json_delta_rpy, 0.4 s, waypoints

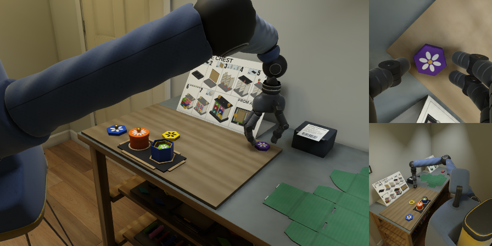R 910 -114 52, 0 1 -100, -95 30 0, 56, tips 0 -40 177, 15 38 178, -15 38 178. Base. Camera 300 -876 545, 33 84 -42, 93 -36 2

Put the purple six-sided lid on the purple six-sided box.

{"arm": {"position": {"x": -0.4, "y": 1.0, "z": -2.5}, "rotation": {"roll": 0.0, "pitch": 0.4, "yaw": -25.2}, "thumb": {"thumb_x": 0.0, "thumb_y": 0.4, "thumb_z": 0.0}, "index": {"index_x": 0.0, "index_y": -0.2, "index_z": 0.0}, "middle": {"middle_x": 0.0, "middle_y": -0.3, "middle_z": 0.0}}, "base": {"forward": 0.0, "left": 0.1, "turn_left": 0.0}}
